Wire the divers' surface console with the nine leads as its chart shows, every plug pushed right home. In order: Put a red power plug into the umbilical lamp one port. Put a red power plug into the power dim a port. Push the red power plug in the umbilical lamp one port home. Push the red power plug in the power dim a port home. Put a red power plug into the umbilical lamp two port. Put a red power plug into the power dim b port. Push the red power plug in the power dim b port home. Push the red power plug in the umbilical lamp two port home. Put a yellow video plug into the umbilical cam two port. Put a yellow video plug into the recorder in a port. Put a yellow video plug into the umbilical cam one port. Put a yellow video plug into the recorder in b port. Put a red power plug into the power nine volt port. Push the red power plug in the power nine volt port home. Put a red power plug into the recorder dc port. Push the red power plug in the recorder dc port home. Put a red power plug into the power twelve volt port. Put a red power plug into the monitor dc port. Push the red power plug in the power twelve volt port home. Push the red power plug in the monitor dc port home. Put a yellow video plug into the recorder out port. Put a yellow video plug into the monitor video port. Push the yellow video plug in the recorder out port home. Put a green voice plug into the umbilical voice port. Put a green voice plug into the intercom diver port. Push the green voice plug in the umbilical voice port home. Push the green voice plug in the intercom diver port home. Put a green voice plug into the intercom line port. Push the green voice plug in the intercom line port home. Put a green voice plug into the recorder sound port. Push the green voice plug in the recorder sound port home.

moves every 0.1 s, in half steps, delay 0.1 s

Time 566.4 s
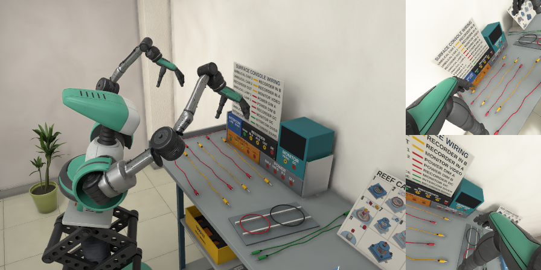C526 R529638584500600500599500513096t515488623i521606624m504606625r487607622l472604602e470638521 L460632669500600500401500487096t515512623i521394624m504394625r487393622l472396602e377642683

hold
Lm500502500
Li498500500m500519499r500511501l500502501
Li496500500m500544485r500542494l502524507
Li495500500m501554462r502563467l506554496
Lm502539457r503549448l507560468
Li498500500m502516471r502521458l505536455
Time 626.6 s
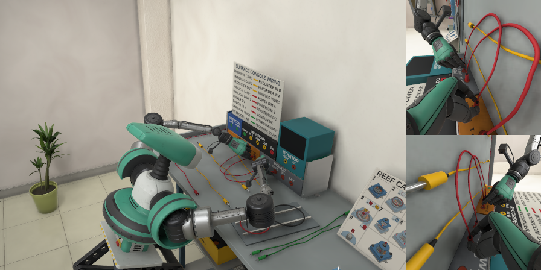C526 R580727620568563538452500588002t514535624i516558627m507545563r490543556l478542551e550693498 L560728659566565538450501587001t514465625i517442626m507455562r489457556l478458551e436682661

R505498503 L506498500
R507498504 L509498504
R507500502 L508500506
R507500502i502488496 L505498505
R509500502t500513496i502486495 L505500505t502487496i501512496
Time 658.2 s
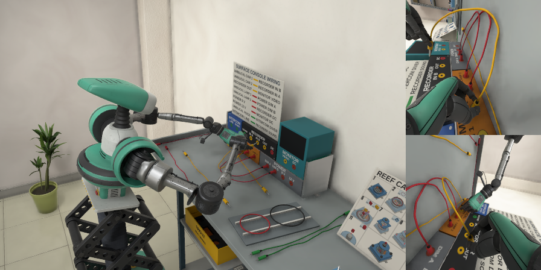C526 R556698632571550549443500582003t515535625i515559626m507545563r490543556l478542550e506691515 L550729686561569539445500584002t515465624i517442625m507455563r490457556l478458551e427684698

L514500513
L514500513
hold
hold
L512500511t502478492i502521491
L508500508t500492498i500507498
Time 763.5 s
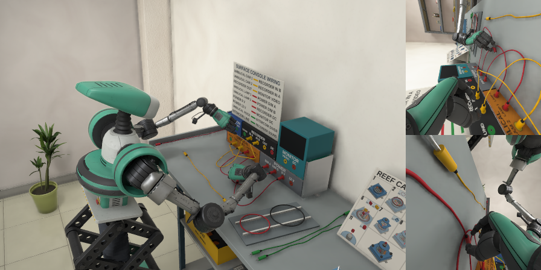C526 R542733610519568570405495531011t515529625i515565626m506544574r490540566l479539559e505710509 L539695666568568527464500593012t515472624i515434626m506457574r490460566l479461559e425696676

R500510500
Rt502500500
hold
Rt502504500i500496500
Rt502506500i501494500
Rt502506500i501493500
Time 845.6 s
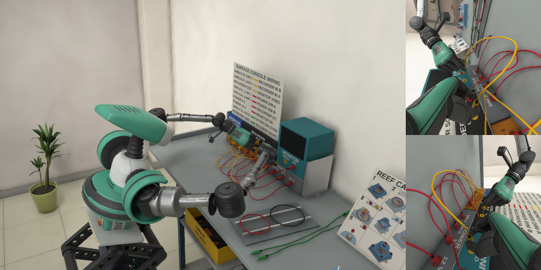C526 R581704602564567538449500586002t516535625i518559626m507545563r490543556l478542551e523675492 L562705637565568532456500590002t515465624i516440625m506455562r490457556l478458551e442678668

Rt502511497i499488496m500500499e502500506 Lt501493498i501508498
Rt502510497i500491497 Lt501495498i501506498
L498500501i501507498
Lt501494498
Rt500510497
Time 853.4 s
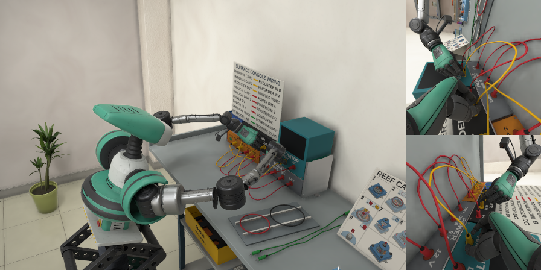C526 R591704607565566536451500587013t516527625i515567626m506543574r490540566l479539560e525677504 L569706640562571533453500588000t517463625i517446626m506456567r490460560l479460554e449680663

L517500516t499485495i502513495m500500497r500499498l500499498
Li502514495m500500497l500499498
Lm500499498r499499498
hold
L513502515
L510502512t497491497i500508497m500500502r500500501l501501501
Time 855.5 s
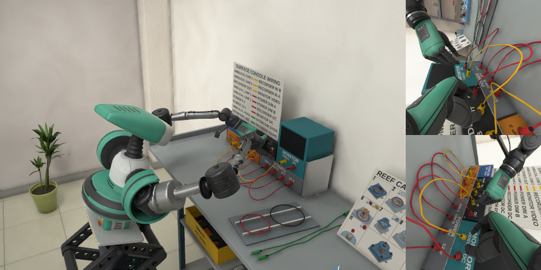C526 R574692597574567506493499600013t516527625i515567626m506543574r490540566l479539560e515656490 L566700639562571534452500588013t515473624i515433625m507456574r490460566l478461560e446676665

R465492466502538501500e492494488 L480482489499496498500
R467494464502536499500e495498489 L478484490
R466496462500536500500e494494493 L478486488498496499500
R466494462500538500500e493488498 L480484487498496499500
R466494462502538499500e497494503 L485484483499496498500
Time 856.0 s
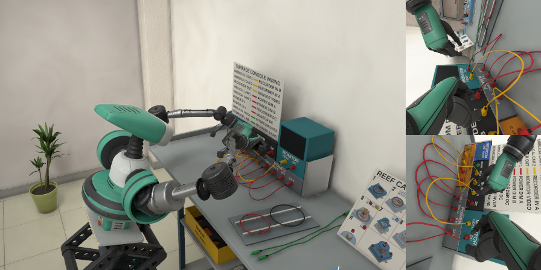C526 R565691586572567482527497596013t516527625i515567626m506543574r490540566l479539560e513654488 L561696635562570535449502586013t515473624i515433625m507456574r490460566l478461560e442673667

R467496464502538499500e501498502 L491484482499496498500
R468498461501536502500e500496508 L496486480499494498500
R469496463501536502500e495486512 L502486479499494498500
R466496462500538500500e492478515 L508490477499496498500
R466496462500538500500e488472516 L513492480499496498500
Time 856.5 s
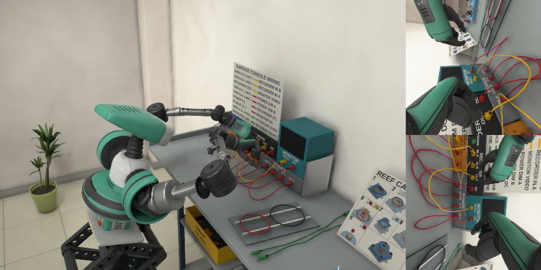C526 R556690575563567461557495582013t516527625i515567626m506543574r490540566l479539560e512652489 L560692630562569537446504584013t515473624i515433625m507456574r490460566l478461560e442670666

R469496463501536502500e486472516 L514492482
R468498461501536502500 L514494482499498498500
R468498461500538500500 L516492483499496498500
R469496463500538500500 L516492483
R469496463501536502500 L512494484499498498500
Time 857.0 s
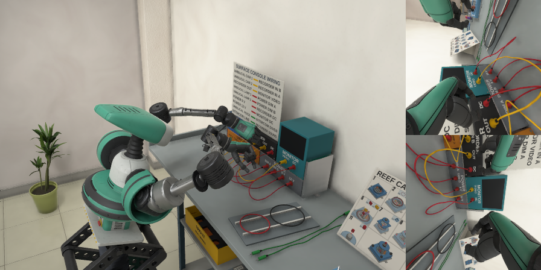C526 R547689564546568443581494559013t516527625i515567626m506543574r490540566l479539560e510647493 L564691626562569539443505582013t515473624i515433625m507456574r490460566l478461560e447668662

R470496461501536502500 L511494487499498498500
R470496461500536500500e493486510 L509494489499498498500
R470496461500536500500e492486508 L507496490499498498500
R474496468500530500500e493490506 L506498492
R481498476501524502500 L505498495
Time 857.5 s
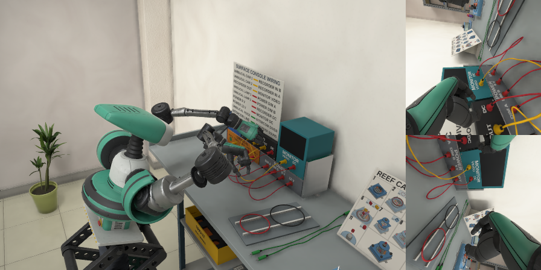C526 R539688554527569433595494531013t516527625i515567626m506543574r490540566l479539560e508644494 L567690623562568539442506581013t515473624i515433625m507456574r490460566l478461560e449668659

R490498486501514502500
hold
hold
hold
B501498500
B503491499
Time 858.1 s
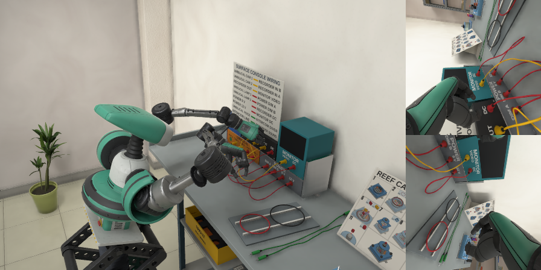C526 R537688552522569431597494525013t516527625i515567626m506543574r490540566l479539560e508644495 L567689622562568539442506581013t515473624i515433625m507456574r490460566l478461560e450668659

B506480497
B509469495
B512460493
B514452492
B516445491
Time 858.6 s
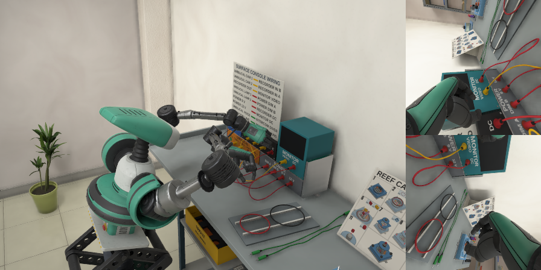C526 R548688539521569431597494523013t516527625i515567626m506543574r490540566l479539560e519644480 L579690609563568538443506582013t515473624i515433625m507456574r490460566l478461560e464668645

B518440491
B519437490
B520435490
B520434489
B519436490
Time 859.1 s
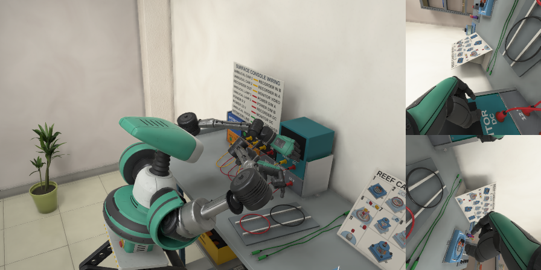C526 R572688509518569430598494520013t516527625i515567626m506543574r490540566l479539560e541644451 L605690578564568536446506584013t515473624i515433625m507456574r490460566l478461560e492668618

B518439490
B516444491
B514451492
B512460494
B510469495
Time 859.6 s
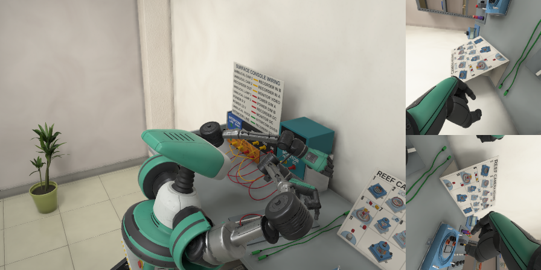C526 R592689481516570430598495517013t516527625i515567626m506543574r490540566l479539560e558644425 L628690549565568534449505586013t515473624i515433625m507456574r490460566l478461560e514668594

B507478496
B504488498
hold
hold
hold
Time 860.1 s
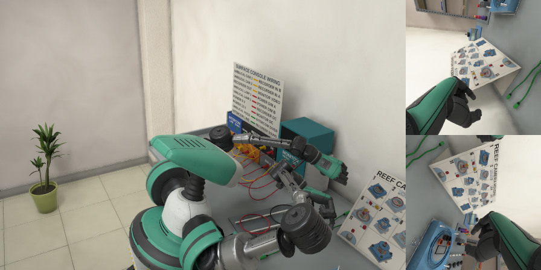C526 R597688474515570430599495516013t516527625i515567626m506543574r490540566l479539560e562644420 L633690541565568534450506586013t515473624i515433625m507456574r490460566l478461560e519668589

hold
hold
R484504502500508500500 L506506500
R463510510500518500500e488474532 L510514506
R446514515500526500500e471454552 L517524510
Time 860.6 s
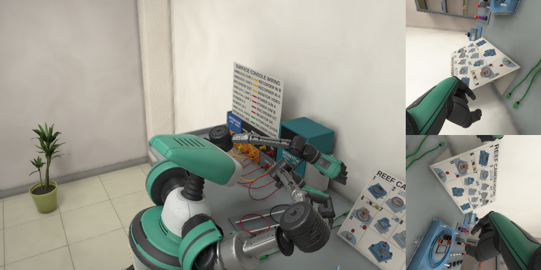C526 R594689474512569429599495512013t516527625i515567626m506543574r490540566l479539560e561642423 L634690541565568533450506586013t515473624i515433625m507456574r490460566l478461560e520668589

R436516516500532500500e462448563 L522530512
R432520517500536500500e463454567 L526536511
R434520517500536500500e465462566 L528536511
R434520517500536500500e467472561 L529538513
R434522517500536500500e471480558 L529538513
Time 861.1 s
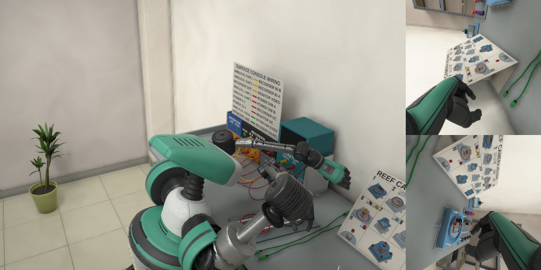C526 R577694478491569428598494482013t516527625i515567626m506543574r490540566l479539560e552630440 L640699545565568533450506586013t515473624i515433625m507456574r490460566l478461560e524674586

R436526518500536500500e478488556 L529538513
R444528522500536500500e486494554 L528536511
R451532524501536502500e495504555 L524536510
R456538529501536502500 L521538507500498500500
R463544531500536500500 L516536506
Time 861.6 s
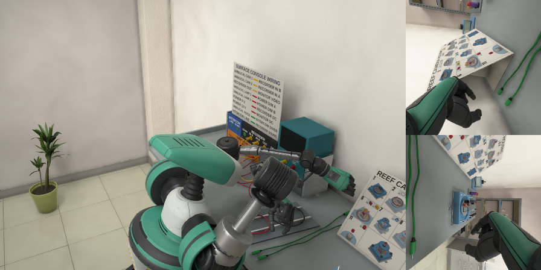C526 R561702484468569435587494451013t516527625i515567626m506543574r490540566l479539560e548630455 L648709548565568533450506586013t515473624i515433625m507456574r490460566l478461560e528680582

R467546532502534499500e525532545 L512536507
R470550533502532499500e538542537 L510534506
R474552532501530502500e543548534 L509534504
R480550526501522502500e537546529 L507528504
R486542518500514500500e523534523 L503520503
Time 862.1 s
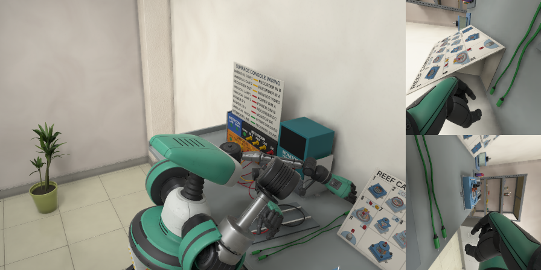C526 R552715493451569447569494428013t516527625i515567626m506543574r490540566l479539560e557640465 L651719549565568534449506586013t515473624i515433625m507456574r490460566l478461560e529684581

R493524510 L500510500
hold
hold
R499500498
R500502500t499503500i500497500 L500502500t500498500i500502500
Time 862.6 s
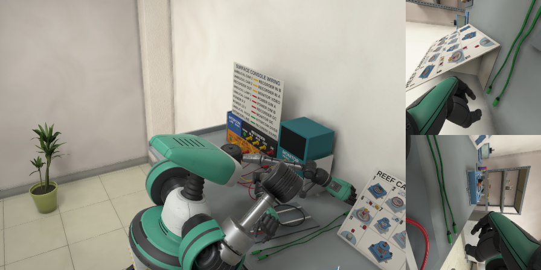C526 R551719495449569449566494425013t516527625i515567626m506543574r490540566l479539560e558643467 L651721549565568534449506586013t515473624i515433625m507456574r490460566l478461560e529685581

R501516502t500508498i501492498m500500499l500500499 L500516500i500503500
R499534504500498500500t500502500i500497500m500500501l500501500 L498534501t500493499i501507499m500500498r500499498l501500498
R500548506m500500501l500501500e521534517 L496550501t499500500i500501500m500500501r500499500l501500500
R500552508500496500500l500500501e530546512 L496554501t500496499i500504499m499500500r500500499
R499548504e533550507 L498548501t500501501i500498501m500500501r500500501l500500501
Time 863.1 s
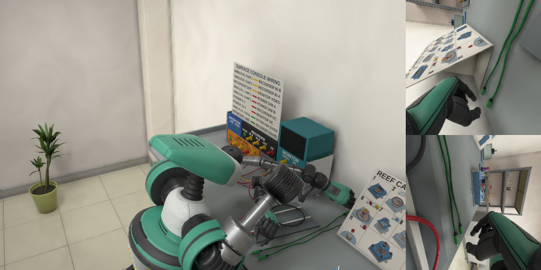C526 R551727497449569449567494426008t515530624i515563626m506543575r490540566l479540559e562649471 L651729550565568534449506586007t515469624i515438625m507457574r490459565l479461559e529689581

R498540501e530544502 L500540500
R500528500502500499500e518526499 L500524500m500500501
R499520498e507512502 L498518499
Re502506501 L498516499
R500506500
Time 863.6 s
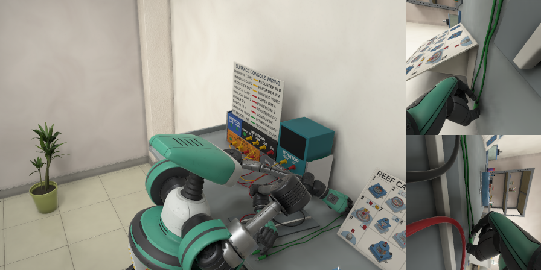C526 R551735497450569448568494427008t512531624i515563626m506543575r490540566l478539560e566656471 L650736550566567534449506586008t512469624i515436626m506457574r490459566l479461560e529692581

Rt504499500 L500512500t504501500i500501499
Lt505502500
Rt505499500 Lt506502500
R496502495t506499501 L500508500
R493498490i500500499 L500506500t507501501
R493502490t506498501 Lt505498500i501503499m500500499
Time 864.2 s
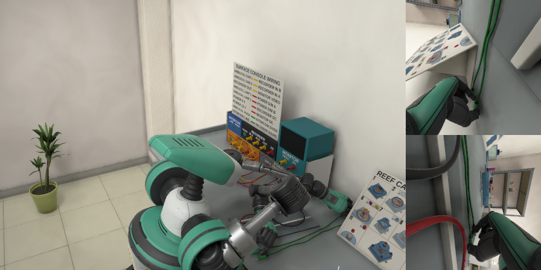C526 R550735496450569448568494427008t513531624i515563626m506543575r490540566l478539560e566656470 L651736549566567534449506586009t512470624i515436625m506456575r490459566l479461560e529692581

R496508495t506498501 Lt504493499i501507499m500500497r500500498l500500498
R499510498i500501501 Lt504489497i502510497r500500497l501500497
Rt505502501i500500501m500500499 Lm500500497r500500497
Rt503504500i500497500 Lt503493498i501507498m500500497r500500497l501499497
Rt503506500i500496500 Li501507498m500500497r500500497
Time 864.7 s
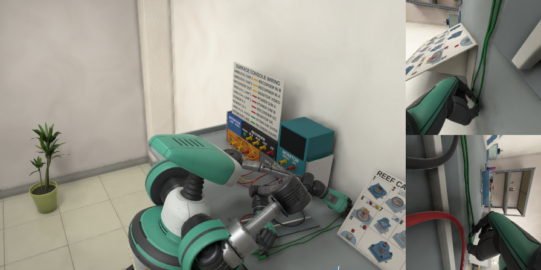C526 R550735496450569448568495427007t512531625i515563625m506544574r490540566l478539560e566656470 L651736549566567534449506586000t514464622i516441624m506456571r490460563l479461557e529692581

Rt503506500i500495500 Lm500500497r500500497l500500498
Rt503506500i501495500 Lt502494499m500500497r500500497l500500498
Rt503504500 Lm500500497l500500498
Rt503505498i501494498l500500499 Li501507498m500500497r500499497l500499498
Rt504509497i502490497m500500497r500500498l501500497
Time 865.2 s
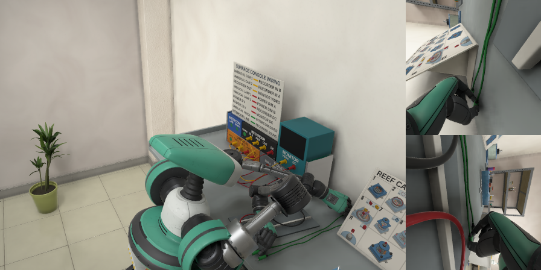C526 R550735496450569448568494427002t512536625i515561626m506544574r490540566l478539560e566656470 L650736549566567534449506586000t513463623i516441624m507456566r490460559l479460553e529692581

Rt503512496i502487495r500500497 Lt502493498i501508498m500500497l500499499
Rt503510497m500500497l501501497 Lm500499498r499499499l500499499
Ri502487496m500500497r500500497l501500497
Rm500500497r500500497l500500498
Rm500500497r500500497l500500498 Lt502492498i501508498r500499499
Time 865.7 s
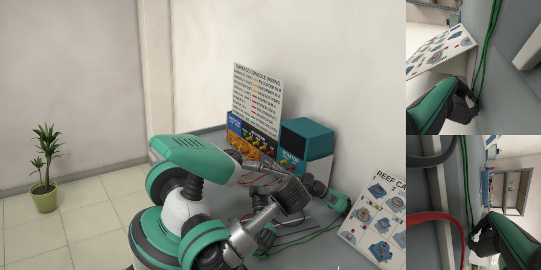C526 R550735495450569448568493427000t513538624i515560626m506544570r490540562l479539555e566656470 L650736549566567534449506586000t513463623i516442624m507455563r490458557l478458551e529692581

R498506501 L500506500i501509497
R503496503t503511496i503486495m500500497r500501497l500501498 L498498499t503491497r500499499
R507480504m500500497l500501498 L493488498t503490497i502510497
R515458502501496502500m500500497l500501498 L491470496
R517442495500488500500t502509498i500492498m500500497r499501498e484462482 L488454495t501494498i501506498e492470508
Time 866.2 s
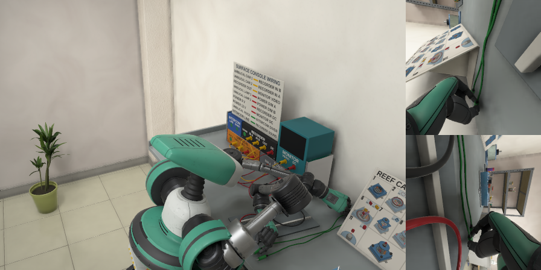C526 R552731496450569448569494427000t513537624i517558625m507544565r491541558l479541552e566654469 L650733549565568534449506586000t514463623i516442625m507455563r490457556l478458551e529690582

R523444485500478500500t502506499i499496499m500501499r499501499l500501499e478452479 L477442494t500497500i500503499r500500501e486462516
R528454475501468502500r499501500l500501500e478454473 L466436497501500502500m500500501l501500501e478460527
R531462470501464502500i501495498m500500502r500500501l500500501e484462465 L461434501m500501502r500500502e473462530
R531462470501462502500t502508498i501493498e487466460 L457434504501498502500t501495499i501505499l500501501
R531458468500462500500t502509497i501492497m500500501r500501500e489468455 L455430504t501494498i501506498
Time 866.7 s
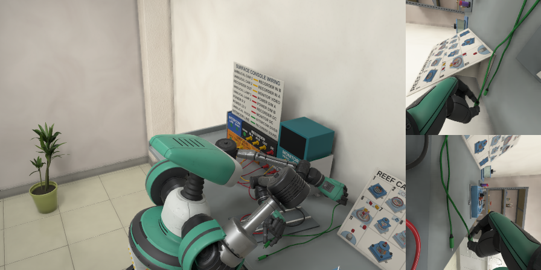C526 R560719490466569437586496449000t513536625i516559625m507544565r490542557l478541552e561643461 L641716549565568534449505586000t514464624i516441625m507456565r490457558l479459552e523680589

R529460469498462501500t502510496i501491497m500500499r500501499l500500499e490472451 L451434503t501493498i501508498
R530460473498462501500t503511496i502490497 L448436506500498500500t501492497i501509497m500499499r500500499l500499499
R531462479501462502500t503510497i502491498m500500498 L445442511501498502500t501490497r500500498
R533458484500462500500t503511497i502490497r500501499 L444444516502498501500t501489496i502511496m500499498
R533460491498462501500t502512496i501488496 L440448517502498501500
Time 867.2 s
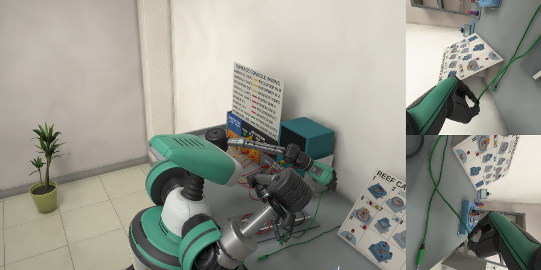C526 R570708483489569429598496482000t513537624i517558626m507545563r490543556l478541551e559637447 L627700551564568536447504585000t514463624i516442625m507455564r490457556l478458551e512672597

R534460497498464501500t503513496 L437452520501496502500t501488496i502511496
R536460502501464502500 L434454523e448478529
R536460509501462502500 L434458523501498502500r500499499
R535458513500462500500 L434458523502498501500
R536462517498462501500 L433462521503496503500
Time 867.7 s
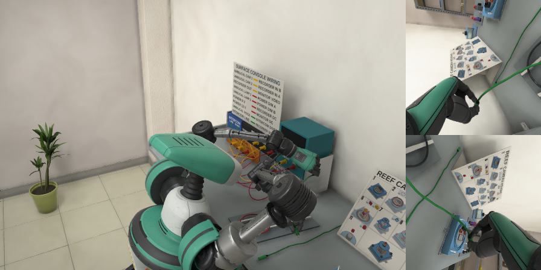C526 R580697484513569429599497516000t513537624i516558625m507545563r490543556l478541551e557634435 L610688557563568538445503584000t514463624i516442625m507455563r490457556l478458551e498668605

R538460518498462501500 L434460523
R535460519500462500500 L431462522501498502500
R529462523500464500500 L429466520501498502500
R525464528500464500500e512522470 L426470519501496502500
R522464533500462500500e524534475 L425474521501496502500e437500514
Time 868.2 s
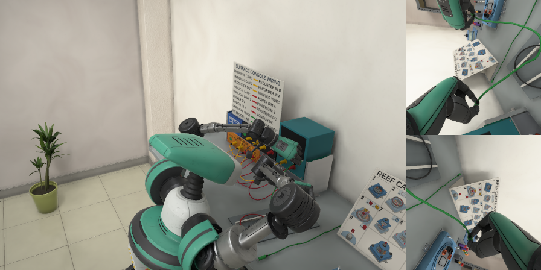C526 R589687491536568437588498548000t513537624i516558625m507545563r490543556l478541551e557637426 L591679563561568541443502582000t514463624i516442625m507455563r490457556l478458551e484668610

R521468538499462502500e526532480 L424482519
R518466541499462502500e515520487 L421482516502498501500
R513470544498462501500e519524493 L421486516502496501500
R511472545500464500500e519524495 L426488517
R510476537500470500500 L441488512501498502500
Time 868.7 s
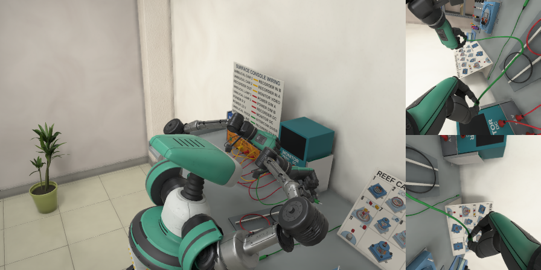C526 R594678503555568452566500575000t513537624i516558625m507545563r490543556l478541551e563644423 L571675568560568543441501581000t514463624i516442625m507455563r490457556l478458551e467671613

R508480527500476500500 L458492508
R504490515500486500500t503511496i502490496 L478496504
R502496506t502507498i501494498 Lt501492498i501507498
Rt502506498i501496498m500500501r500499501 L500500500501498502500t501496499i500504499m500500501r500501501
Rm500500502l501500501 Lm500501502l501501501
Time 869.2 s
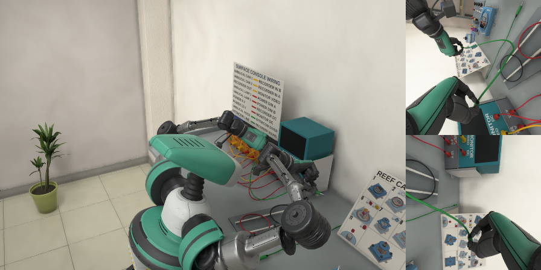C526 R596676507560568458557500582000t513536624i516558625m507545563r490543556l478541551e564645423 L565674569559568544440500580000t514463624i516442625m507455563r490457556l478458551e463673614

Rr500499502 Lr500501502
Ri500495499m500500502l501500501 Lm500501502l501501501
hold
hold
R498500501
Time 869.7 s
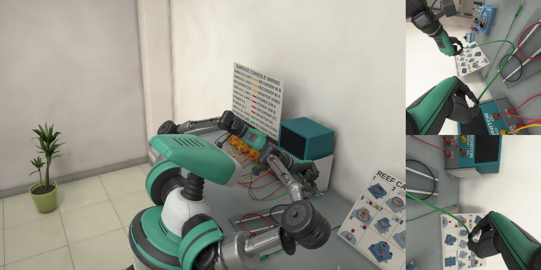C526 R596676507560568458557500582000t513537624i516559625m507544566r490542558l479541553e564645423 L565674569558568544440500580000t514464624i516441625m507456565r490458558l479460552e463673614

hold
hold
R500500500
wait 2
B500502500
B499507501
B499513501
B499519502
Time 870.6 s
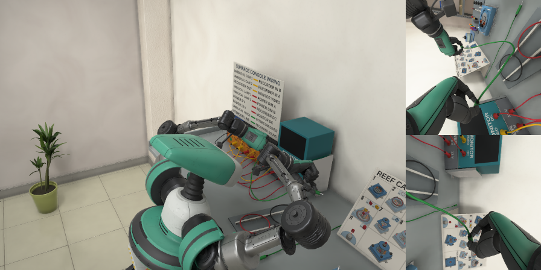C526 R595676508560568458557500582000t513537624i516559625m507544566r490542558l479541553e563645425 L565674570558568544440499580000t514464624i516441625m507456565r490458558l479460552e461673616

B499526503
Rt501505499i501494498l500500501 B498532503
B498537503
B497542504
B497547505
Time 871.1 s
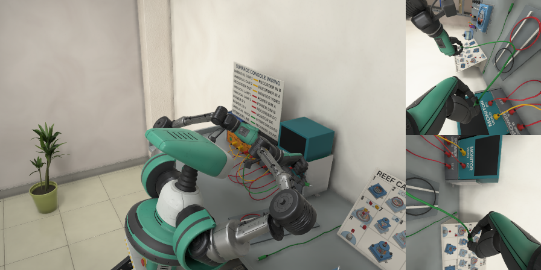C526 R588676524561568459556500583001t513536624i516558625m507544566r490542558l478541553e556645442 L557674586558568545439499579000t514464624i516441625m507456565r490458558l479460552e452673632

B496551505
Rt501507498 B496554505
B496558505
B497560506
Lt500495498r500500501l500500501 B496562506
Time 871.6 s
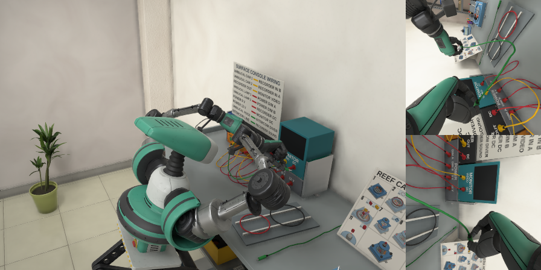C526 R574676552561568460555500584000t513536624i516558625m507544566r490542558l478541553e543645470 L542674613557568546438499578000t514464624i516441625m507456565r490458558l479460552e436673658

B496563506
B496564506
B496563506
B496562506
B496560506
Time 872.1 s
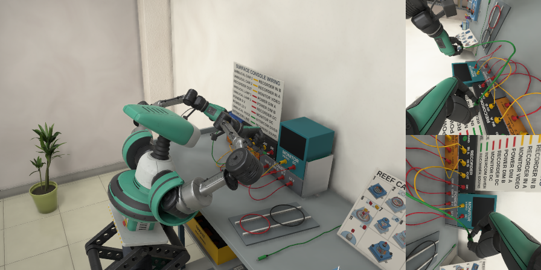C526 R557676585562568461553500585000t513536624i516558625m507544566r490542558l478541553e529645502 L524674645556568547436500577000t513464624i516441625m507456565r490458559l478460553e417673687

B496558506
B496556505
L499498498 B497552505
B497548505
B497543504
